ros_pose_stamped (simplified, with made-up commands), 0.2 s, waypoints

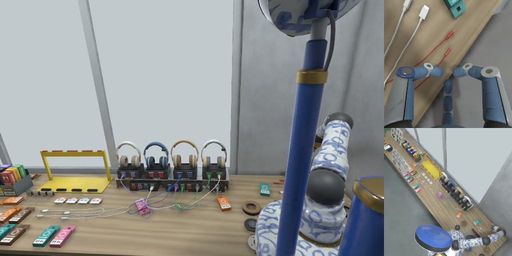R 623 -160 110, 14 42 -90, 97 13 21, 21, tips 0 -18 133, 16 9 133, -16 9 133. Base. Camera -516 375 784, 94 7 -33, 6 -100 -4
pose: {position: {x: 0.6228, y: -0.1604, z: 0.1099}, orientation: {x: -0.625, y: -0.747, z: -0.211, w: 0.085}}
gripper: {position: 0.0206}
thumb: {thumb_x: 0.0000, thumb_y: -0.0185, thumb_z: 0.1328}
index: {index_x: 0.0158, index_y: 0.0094, index_z: 0.1326}
middle: {middle_x: -0.0157, middle_y: 0.0089, middle_z: 0.1327}
base: {forward: 0.0000, left: 0.0000, turn_left: 0.000}

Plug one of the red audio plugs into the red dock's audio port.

pose: {position: {x: 0.6311, y: -0.1550, z: 0.0710}, orientation: {x: -0.622, y: -0.749, z: -0.212, w: 0.082}}
gripper: {position: 0.0203}
index: {index_x: 0.0161, index_y: 0.0095, index_z: 0.1329}
middle: {middle_x: -0.0156, middle_y: 0.0094, middle_z: 0.1329}
